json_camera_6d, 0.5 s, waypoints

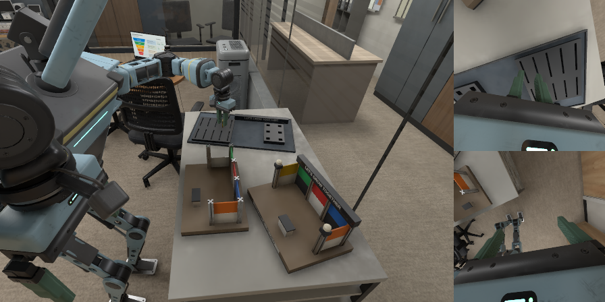R -188 130 320, 0 77 64, -9 64 -77, 110. L -21 -135 1082, -1 78 63, -77 -41 49, 23. Base. Camera 699, 1 -77 -63
{"right": {"position": [-0.188, 0.130, 0.320], "rotation": [0.996, 0.057, -0.065, -0.087, 0.638, -0.765], "gripper": 0.110}, "left": {"position": [-0.021, -0.135, 1.082], "rotation": [-0.634, 0.481, -0.605, -0.773, -0.406, 0.488], "gripper": 0.023}, "base": [0.000, 0.000, 0.000]}

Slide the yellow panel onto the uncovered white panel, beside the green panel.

{"right": {"position": [-0.188, 0.130, 0.320], "rotation": [0.996, 0.057, -0.065, -0.087, 0.637, -0.766], "gripper": 0.110}, "left": {"position": [-0.016, -0.201, 1.202], "rotation": [-0.167, 0.622, -0.765, -0.986, -0.111, 0.125], "gripper": 0.023}, "base": [0.000, 0.000, 0.000]}
